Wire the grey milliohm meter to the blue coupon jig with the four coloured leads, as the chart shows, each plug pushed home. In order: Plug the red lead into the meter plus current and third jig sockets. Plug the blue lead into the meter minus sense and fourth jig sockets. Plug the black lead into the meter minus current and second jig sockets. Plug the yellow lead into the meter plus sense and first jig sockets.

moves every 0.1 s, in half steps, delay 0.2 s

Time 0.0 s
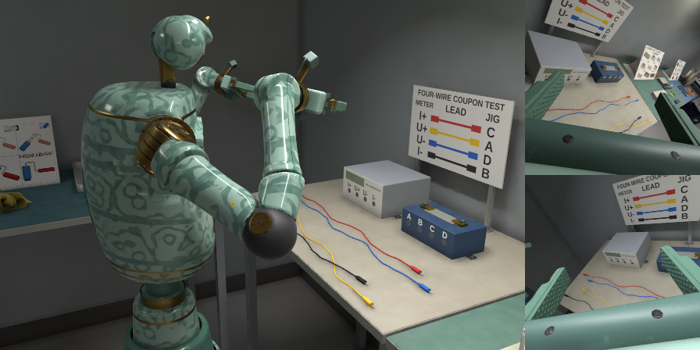C518 R534552533549521585584514448110e503592435 L498566662591521464474461412110e415618667

hold
B502499504
B508495516
B516490530
R505502498 L505500498 B522486542
B525485548
B526485550
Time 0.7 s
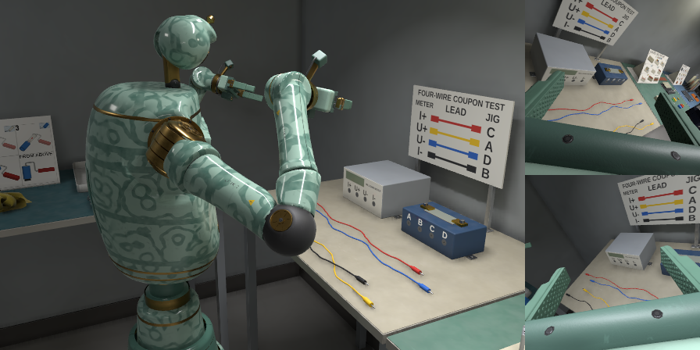C518 R539552538543521588587514453110e512592437 L495566665593520470480461410110e413618665

B524486546
B519489536
B512493522
hold
hold
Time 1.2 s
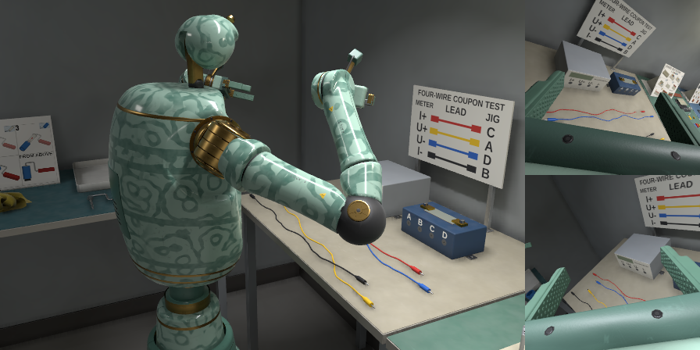C518 R553553551528521594594514468110e543592448 L490566669597521486495461408110e407618656

hold
hold
hold
hold
hold
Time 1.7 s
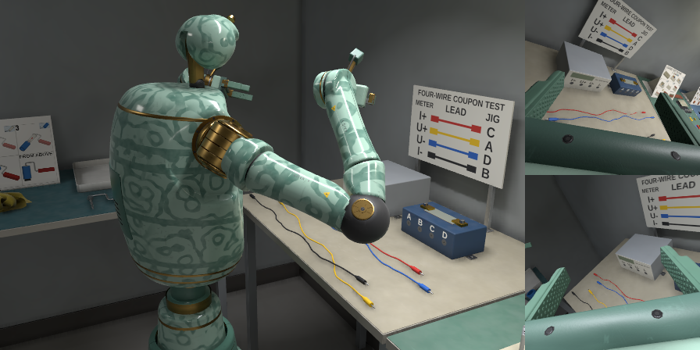C518 R553552551528521594594514469110e546592449 L489566669597521486495461408110e407618655

E496500
E478499
E455497
E438495
E442496
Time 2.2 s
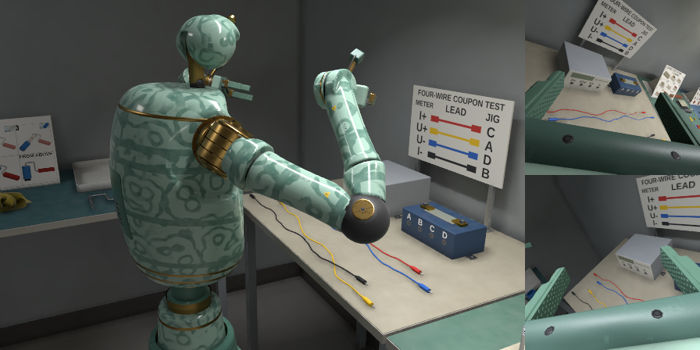C518 R553553551528521594594514469110e546592449 L489566669597521486495461408110e407618655

hold
hold
hold
hold
hold
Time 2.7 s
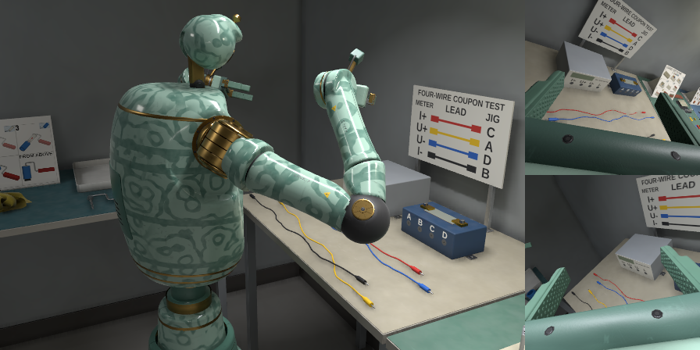C518 R553552551528521594594514469110e546592449 L489566669597521486495461408110e407618655

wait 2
R507514499493506501497 L512526497503502508497
R516528498485510504493 L527554494505504518494
R520532500481514504500 L533564495507504523500
R522536499481516504494 L535566496509504524495
R525546498477520507500 L537576495509502524500
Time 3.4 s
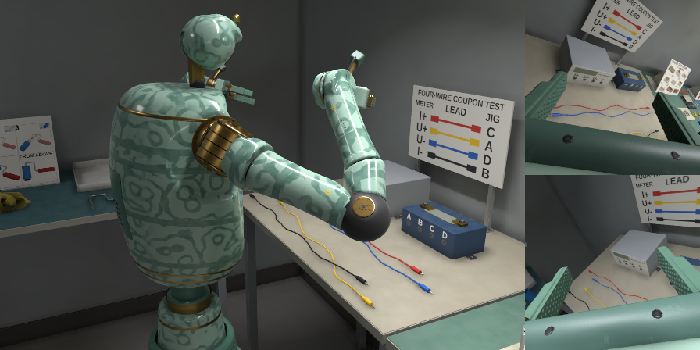C518 R554555551530525592593514466103e546590449 L491570669596525486496462408104e406617654

R530554496476524509494 L542588494509502528495
R532556497476526509500 L547594497510500531500
R532558497477528512495 L549596498510496531494
R531558494480532511500 L549596498510492531500
R530558491482532512495 L548596500511490529494
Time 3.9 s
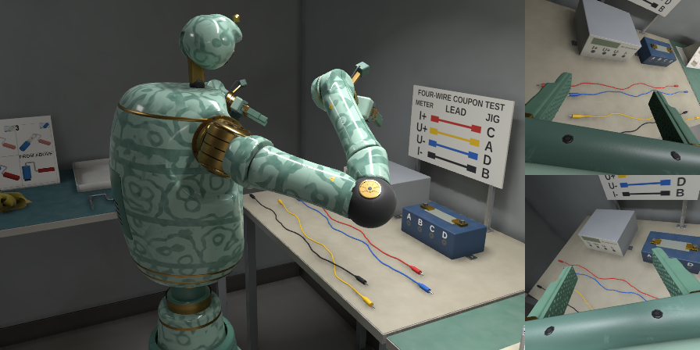C518 R562569551545547576583510445091e549584451 L504594668585551487503470404094e403612658

R530558491484534511500 L549596502509486528500e534466537
R529558493486534511495e514482524 L549594502508480527493e548466541
R527558492489534510500e513472519 L545588507507474525500e555472538
R528556491489534510495e512462518 L542580510506470522494e565494527
R526554490491536509500e512448518 L536570512503468519500
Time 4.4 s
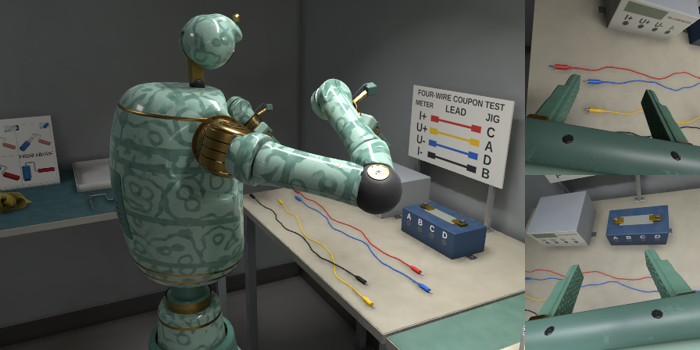C518 R570583549558562553563508423076e553580457 L516618667570571498517480404075e411602667

R526554490493536510496e510442522 L533560510502466514495
R525554489494536508500e510446526 L528552510502464510500e561530496
R523552488495534507496e510456531 L527542508501464507496e555488514
R521548487495532507500e510468533 L523534508501468507500e554444531
R520544489498532505500e509478535 L517528512500468504500e551428533
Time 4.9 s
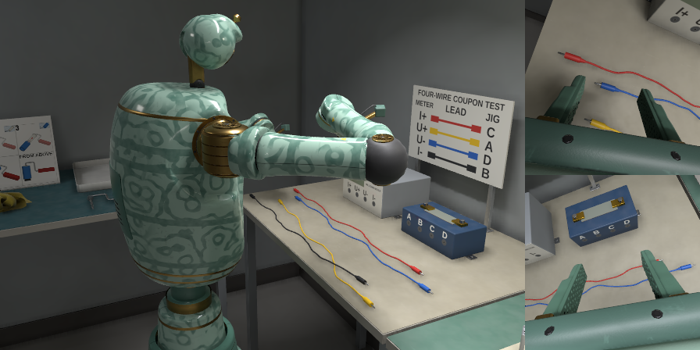C518 R579600547565572524530505405067e556567462 L527640671552583521550490414064e428606670

R519544491498532505496e508486536 L510526511501468503496e554430526
R517544490498532505500e510494537 L506524511501468503500e555436518
R518546488500534504496e507502538 L507520514501466503496e559442511
R518548488500536504500e508502541 L508518512501464503500e562454503
R520548489498536504496e507496544 L506516511504464502497e563464497
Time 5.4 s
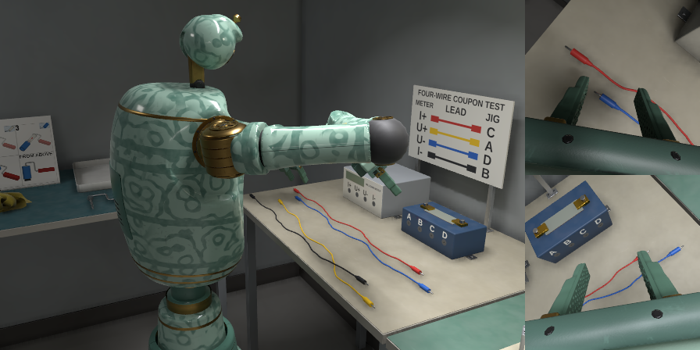C518 R585613544565576502499503400059e558562472 L533648673540584536575493434056e443590677

R520548489499536502500e505494548 L503514512505464502500e558476493
R518548488499538502497e503494547 L504510515505462502497e555484489
R518548488499538502500e502498549 L503508512504462500500e550494487
R518546488500538500496e500502548 L502506510504464500497e546498485
R516546489500536500500e499508546 L502504510505464502500e549494484
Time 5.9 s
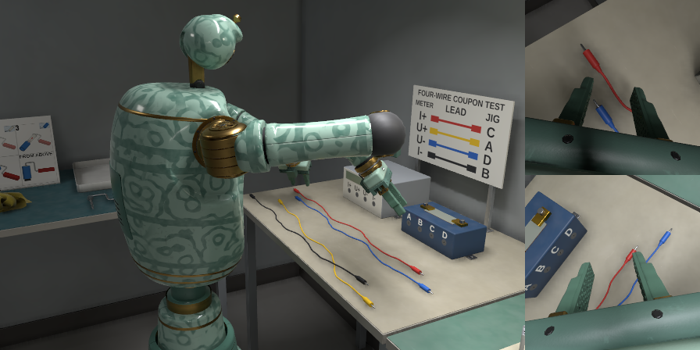C518 R590627541560577479464502407048e560561484 L534653677524584550593496463046e459581676

R516544488500536500497e499520541 L501504512507464503497e552488481
R516544488500538500500 L501502512508464501500e548486480
R516542488498536499500 L500500509506466501500e546484479
R511540490498532499500 L499498508505470502500e542486479
R510534491498530499495 L498496510505472502496e539486480
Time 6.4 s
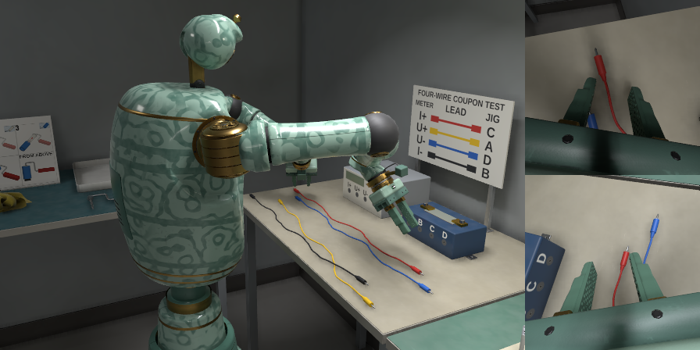C518 R596640538548577458433501425041e560565497 L535654680504581559600498497040e472579671

R510532491498528499500 L498496510505472502500e538488479
R510532491498526499500 L499496508507472503500e537492477
R510530491498526499500 L499496508507472503500
R508526492500522500500 L498498505505478504500
R504514495501512498500 L499498502502488501500
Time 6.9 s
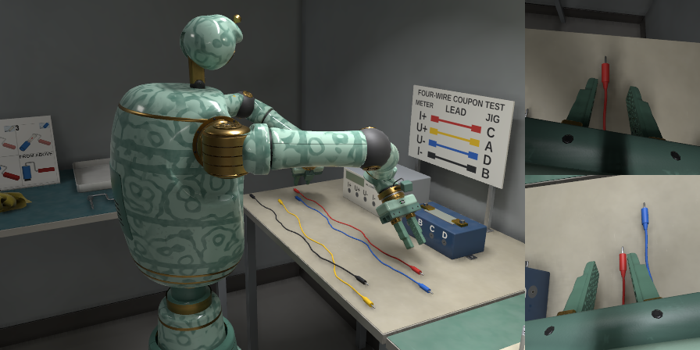C518 R599650536534576445415500448036e559575505 L535654683485577562597499525036e483576666

R501502498501502498497 L500498500500496500497
R498498499500500500497 L498498499500500500497
R500498500500500500500
hold
hold
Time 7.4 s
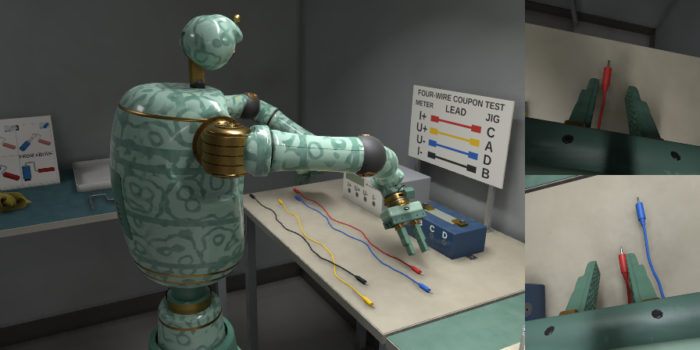C518 R600654535528576441410500457033e557579509 L535654684477576561594500535033e486576663

R498498499
hold
hold
R492498503
R483498508500502500500
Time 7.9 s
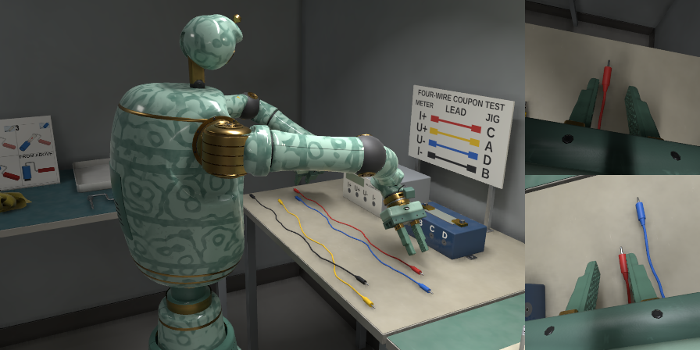C518 R600654535528576441410500457033e557579509 L535654684477576561594500535033e486576663

R481498509
R482500507500502500500
R489500504
hold
hold
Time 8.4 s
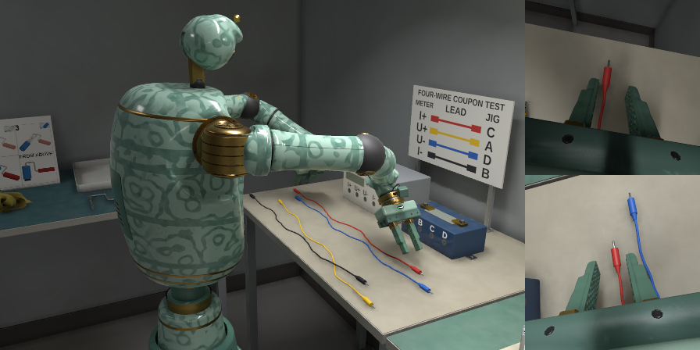C518 R597654536527576441409500458033e557579509 L535654684477576561594500535033e486576663

R499506497500502500500 L496506505
R501514492 L491514509500498500500
R505526485 L486524518500494500500
R507536479502502501500 L483532523500494500500
R506538481 L484534521498494499500
R504532486 L487532514
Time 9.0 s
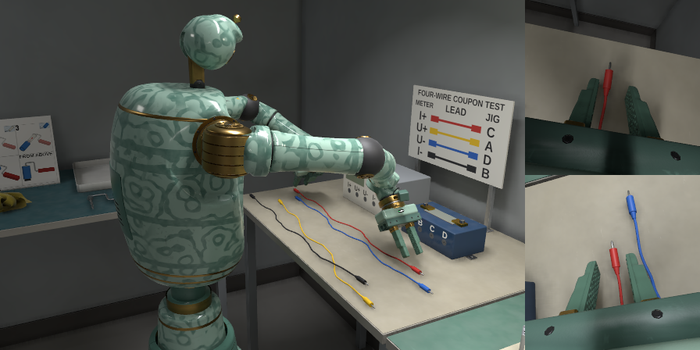C518 R597657535527576441409500459033e557581509 L533657686476576561593500537033e485578663

R501526494 L492524508500498500500
R499518497 L497518503
R500510500 L501510498
R500510500 L501510498
R500512500
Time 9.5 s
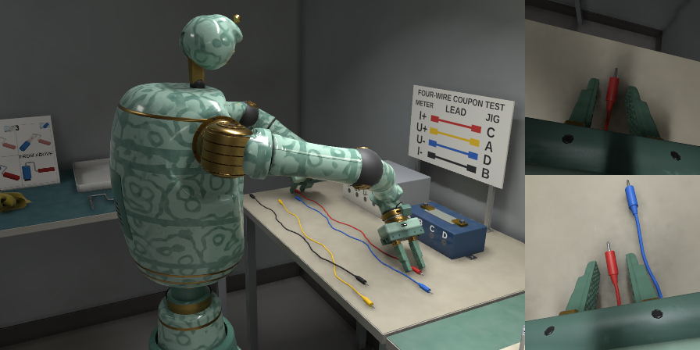C518 R598665532526576441408500460033e556587508 L531664690474576559592500540033e485584663

hold
hold
R500508500 L498508499
R500506500503500499467 L498506499498500499467
hold
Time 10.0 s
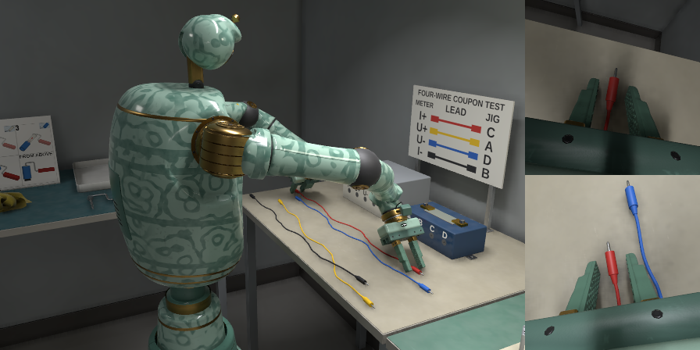C518 R598665532526576440408500460033e556587509 L531664690474575560592500540033e485584663

hold
L502506501
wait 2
R505500502500494500500 L503500499498506499500
R505494504500488500500 L506492496500512500500
R504482506503480499500 L510476491500522500500
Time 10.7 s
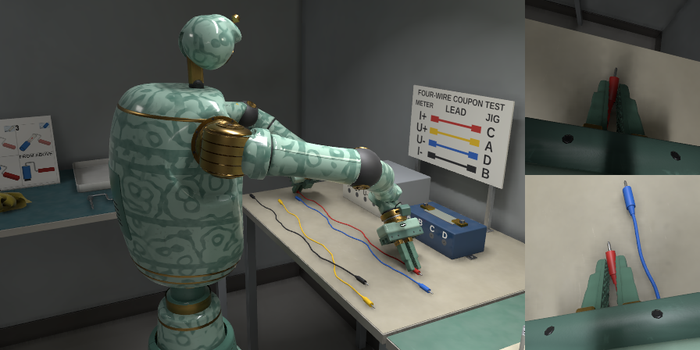C518 R598665532525576440408500461010e556587509 L531664689474576560592500540010e485584663

R502470505501470498500 L510460487500530500500
R501466507500466500500 L513460482500534500500
R502470510499464502500 L518468479500536500500
R503474512499464502500 L522476475500536500500
R503476517500464500500 L524480471500536500500
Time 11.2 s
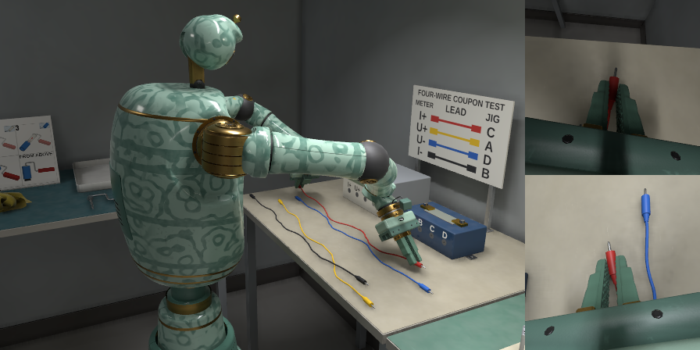C518 R599660533537576447417501444010e558581503 L533658687486576564598500522010e481578667

R504478519500462500500 L525484467500538500500
R503482523500462500500 L529488465500538500500
R504488526500464500500 L530492463500536500500
R505492528500464500500 L531494464498536499500
R506494531500464500500 L530498461498538499500
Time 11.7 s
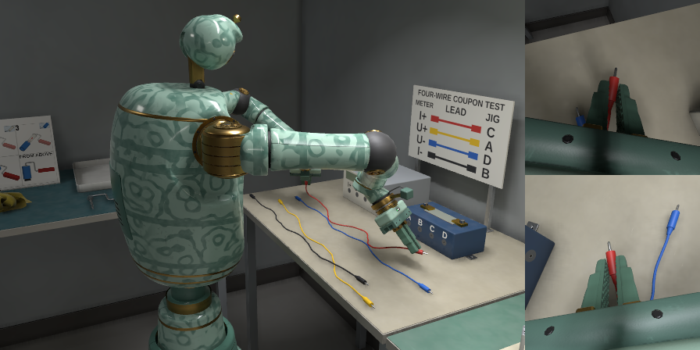C518 R600653539554577465445500417010e560574497 L540652679511576565599500483010e478573669

R505496533500462500500 L530498461500538500500
R504498535501462498500 L531498459500538500500e506494496
R504500535501464498500 L533500460500538500500
R508500532500464500500 L532502462500536500500
R510502531500462500500 L533502464498536499500
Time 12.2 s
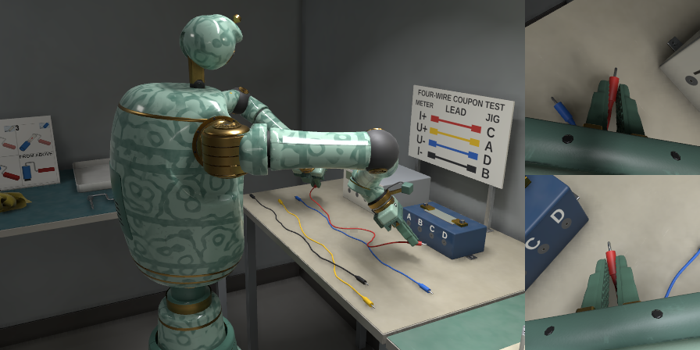C518 R601652547563576485477500403010e560573494 L549652668533576557587500450010e478572669

R511504529500462500500 L534502467498538499500
R515506526500462500500 L533504471500538500500
R519508522500462500500 L534508478500538500500
R522510519500464500500 L537510486498536499500
R525512518502466501500 L538512499498534499500
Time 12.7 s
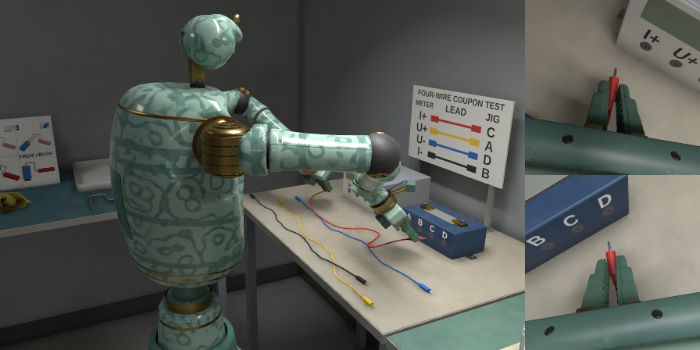C518 R604653556564576508512500401010e560574490 L559652659550576542564500423010e479573668

R526512516502470501500 L537512510500530500500e503506497
R520506509501482498500 L526508510500518500500e506502496
R512500503 L513502506e506500496
R504500502500500500500
hold
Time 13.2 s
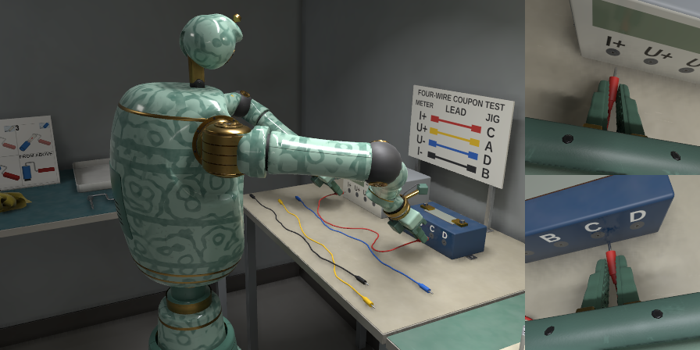C518 R611656560560576526539500408010e560578486 L569655659560576526540500408010e479575668

L500500500
hold
hold
hold
R498498504 L498498504
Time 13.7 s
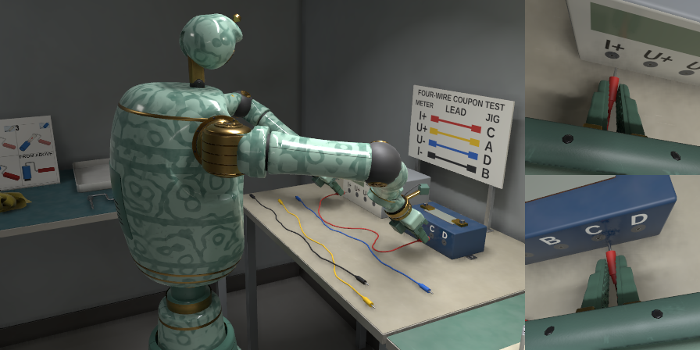C518 R612656561560576526539500408010e560578487 L569656659560576526540500408010e480575668

R497498507500498500500 L501498507
R497498512 L508496512
R500498515 L511496516
R505498513 L511498514
R509498509e501496513 L512498507
R509498504 L509498504
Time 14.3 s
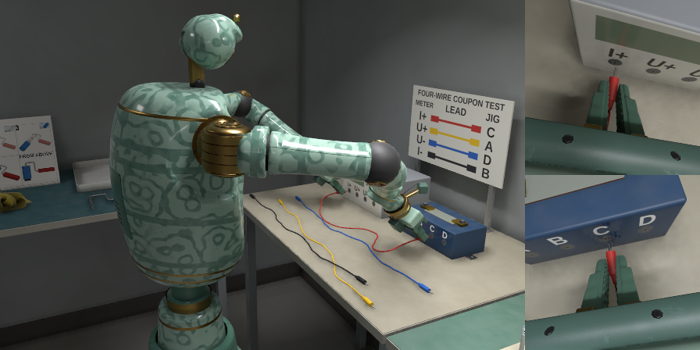C518 R612656563559576526540500408010e560578489 L571655661560576526540500408010e480575668

R505498502 L507498503
R504498502
hold
hold
R505498502 L505500502501500498500
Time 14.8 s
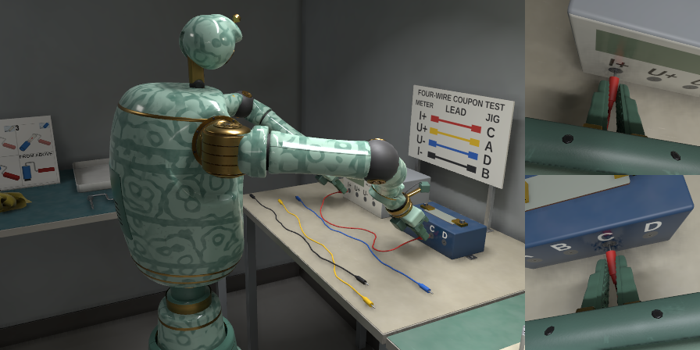C518 R613656564559576526540500408010e560578491 L572655663559576526540500408010e481576667

R510498502 L509500504
R515498505 L515500506502500496500
R523498508502500496500 L520500509
R524500511502500495500 L524500511502500496500
R529500513 L529500513
R529500513502500495500 L529500513502500495500
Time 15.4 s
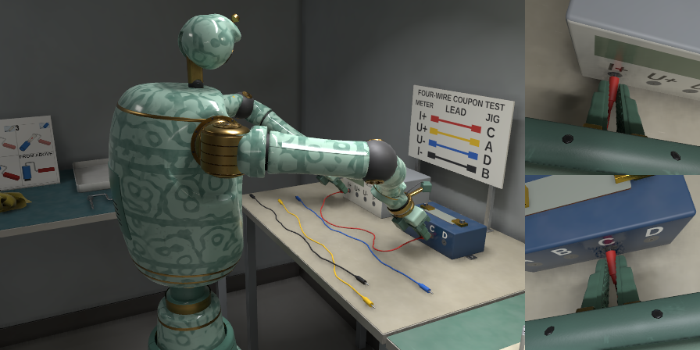C518 R614656565559577526540500408010e560578492 L574655663560576526540500408010e482576666

R526500511 L526498511
L527498512
R524498511 L526498511
R518498508 L518498508
R509498504 L511498505
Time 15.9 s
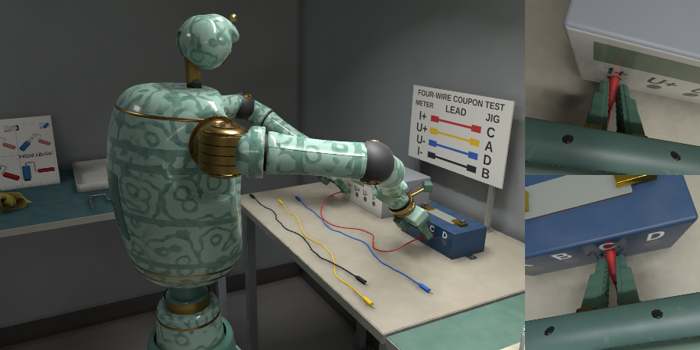C518 R616656565559576526540500408010e559579494 L575655664560576526540500408010e483577665

R502498501502500496500 L504498502502500496500
R495498498500500500500 L496498498500500500500e499490502
R495498498 L496498498e503490499
Le500496500
L496498498
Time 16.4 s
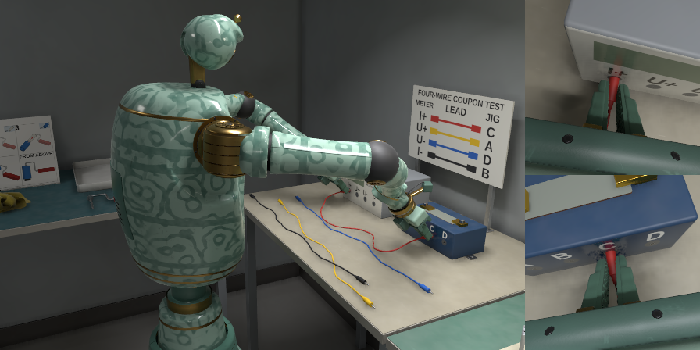C518 R616656565560576526540500408010e560579492 L575655664560575526540500408010e482576666

hold
R495498498499500502518 L496498498499500502517
hold
hold
hold
